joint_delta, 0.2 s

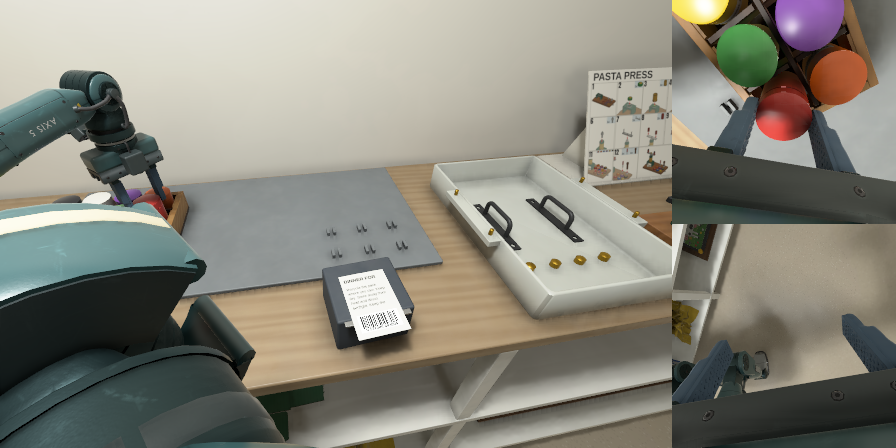R joints -15 66 36 125 -105 104 -160, 345 -434 115, 26 1 -96, 0 -100 -1, 110. L joints 96 115 -88 84 -93 97 -110, 181 689 105, 1 0 -100, 98 19 1, 51. Torso joints 314. Base. Head 45 39. Camera 90 60 454, 55 55 -63, 70 -71 0

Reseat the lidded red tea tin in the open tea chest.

R534489470516492504514470 L496497528497499524500489 B500500500
